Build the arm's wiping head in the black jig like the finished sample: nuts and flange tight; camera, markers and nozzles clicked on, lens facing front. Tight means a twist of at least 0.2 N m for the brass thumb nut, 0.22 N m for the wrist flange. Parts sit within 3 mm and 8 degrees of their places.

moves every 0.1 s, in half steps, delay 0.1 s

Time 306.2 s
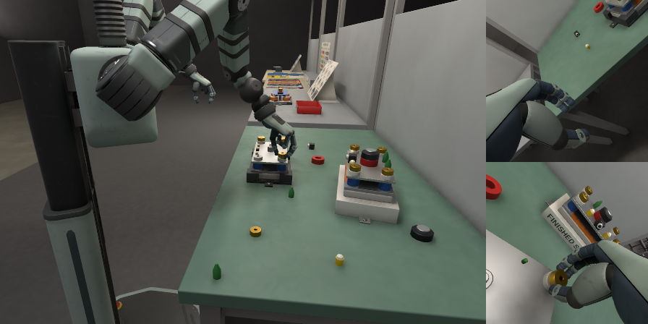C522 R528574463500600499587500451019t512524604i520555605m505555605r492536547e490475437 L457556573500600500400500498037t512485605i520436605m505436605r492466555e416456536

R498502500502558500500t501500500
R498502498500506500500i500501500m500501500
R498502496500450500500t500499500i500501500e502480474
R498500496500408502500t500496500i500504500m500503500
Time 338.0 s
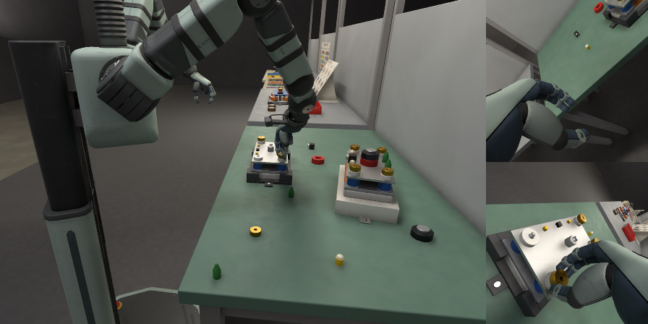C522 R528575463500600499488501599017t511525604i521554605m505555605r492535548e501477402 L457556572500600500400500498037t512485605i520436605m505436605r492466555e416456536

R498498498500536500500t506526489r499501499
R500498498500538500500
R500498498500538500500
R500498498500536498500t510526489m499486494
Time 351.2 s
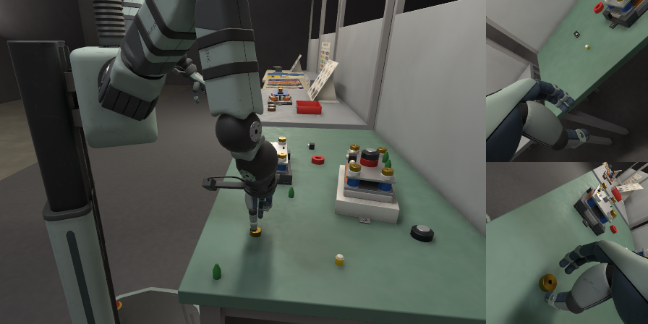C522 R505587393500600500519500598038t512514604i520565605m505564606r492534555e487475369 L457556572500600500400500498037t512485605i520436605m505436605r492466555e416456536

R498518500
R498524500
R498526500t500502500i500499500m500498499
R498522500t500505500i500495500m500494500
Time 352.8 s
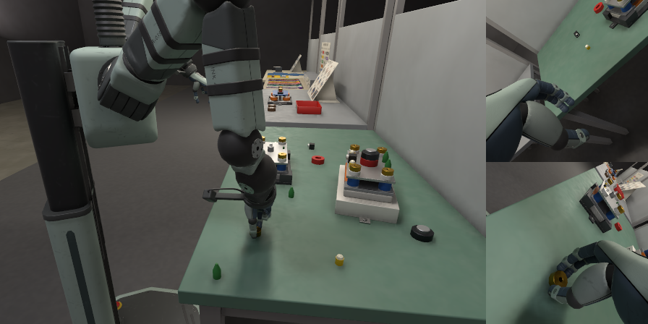C522 R505593393500600500519500598020t513523604i520555605m505556605r492534552e490480366 L457556572500600500400500498037t512485605i520436605m505436605r492466555e416456536

hold
Rt500509498m500495498r500500498
hold
R499488508r500501498
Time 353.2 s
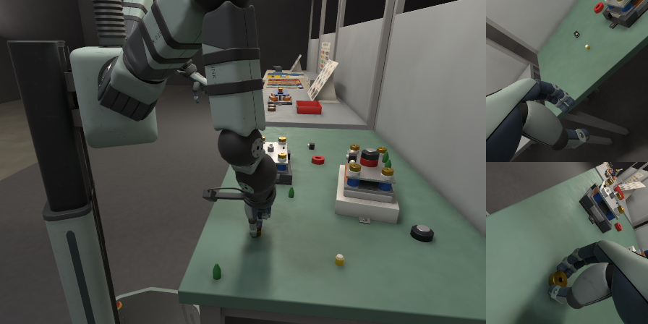C522 R505593393500600500519500598020t513523604i520555605m506556605r492534550e490480367 L457556572500600500400500498037t512485605i520436605m505436605r492466555e416456536

R500462522500496500500t500510498r500501498
R499446546500494500500
R501448576500492500500t500510497m499494498r500501499
R503458596500490500500t501511497i500495499
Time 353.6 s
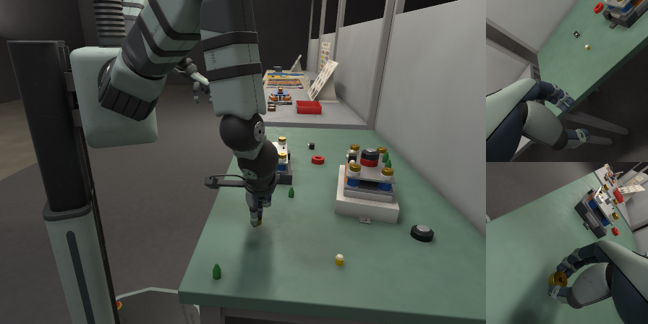C522 R505587398500600500517500599020t512523604i520555605m506555605r492535548e488474371 L457556572500600500400500498037t512485605i520436605m505436605r492466555e416456536

R503464604500488500500
R503468606502488500500r500501499
R503472604502490500500
R503472604502490500500t500511497
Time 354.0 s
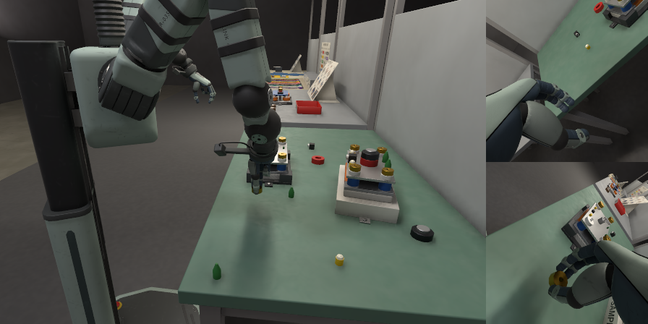C522 R507578419500600500509500600019t512523604i520554605m505555605r492536547e488467385 L457556572500600500400500498037t512485605i520436605m505436605r492466555e416456536

R503472604500490500500
R503472606500488500500t500512497i499495498m500493498
R503474606502488500500
R503478604502490500500
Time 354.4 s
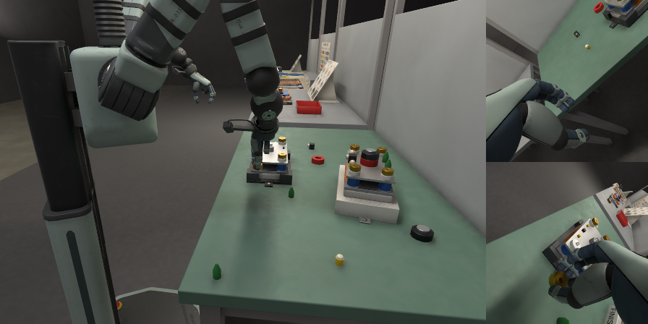C522 R508572441499600500501500600019t512523604i520554605m505555605r492536546e487463399 L457556572500600500400500498037t512485605i520436605m505436605r492466555e416456536

R503482598502490500500
R502490582500490500500
R502502556502488500500
R500508530
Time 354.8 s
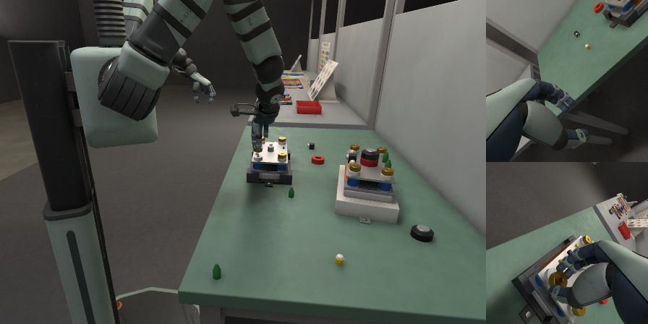C522 R509568462499600500493500600019t512523604i520554605m505555606r492536546e487463412 L457556573500600500400500498037t512485605i520436605m505436605r492466555e416456536

R501508510502496500500
hold
hold
R498500496
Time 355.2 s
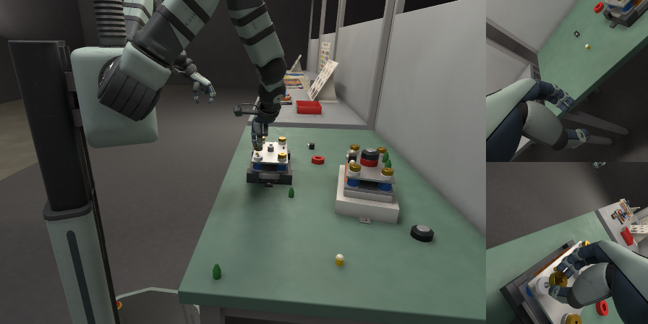C522 R510569466499600501489499599019t512523604i520554605m505555606r492536546e489465415 L457556572500600500400500498037t512485605i520436605m505436605r492466555e416456536

hold
hold
R500500494500500498500
hold
hold
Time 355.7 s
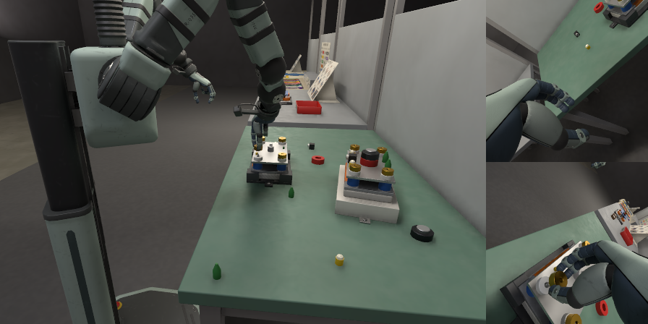C522 R510569466500600501489499599019t512523604i520554605m505555606r492536546e489465415 L457556573500600500400500498037t512485605i520436605m505436605r492466555e416456536

R500502498
hold
hold
R498508498
R498514498
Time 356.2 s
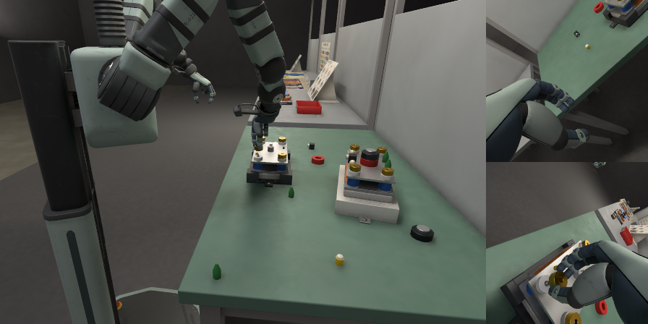C522 R510569465500600500489500599019t512523604i520554605m505555606r492536546e488465415 L457556573500600500400500498037t512485605i520436605m505436605r492466555e416456536

R498516498
R500514498
R500512496
R498510496
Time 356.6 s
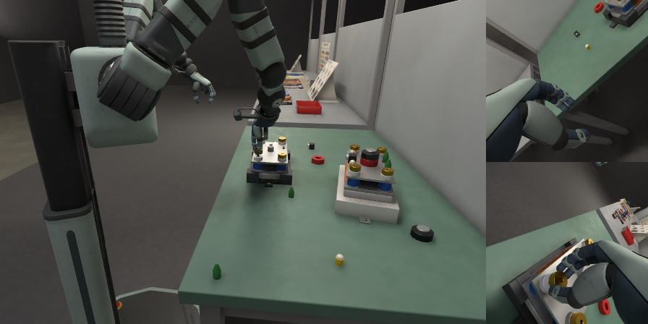C522 R510572465500600500489500599019t512523604i520554605m505555606r492536546e490466415 L457556573500600500400500498037t512485605i520436605m505436605r492466555e416456536

R498508498
R498508498
hold
R500502498
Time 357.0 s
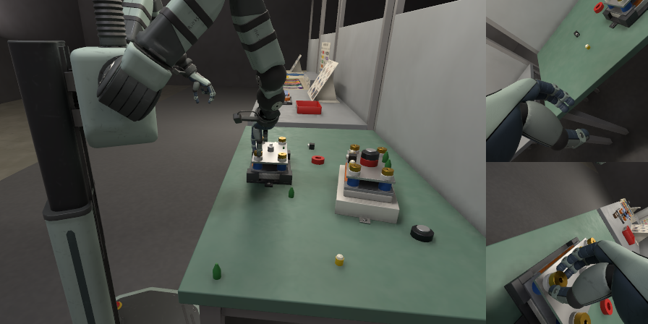C522 R510574465500600500489500599019t512523604i520554605m505555606r492536546e491467416 L457556573500600500400500498037t512485605i520436605m505436605r492466555e416456536

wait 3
R498502498500540500500t501514496i498494499m500492497
R498502498500582500500t502518494i498492498m500490496
R496502500500598500500
R496502500500596500500
